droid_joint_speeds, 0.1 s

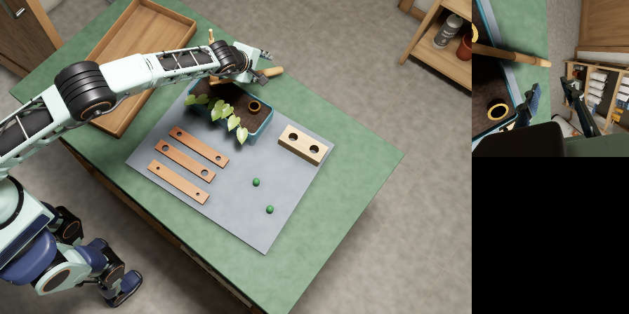R joints 27 61 15 64 -2 20 -126, 806 -223 175, 62 -4 -79, 77 23 59, 48. Torso joints 452. Base. Camera 181 -638 1276, 29 24 -93, 64 -76 0

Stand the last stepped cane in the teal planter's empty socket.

[0.11, 0.31, 0.38, -0.40, -0.39, 0.43, -0.97, 0.65, 0.000, 0.000, 0.000, 0.00]
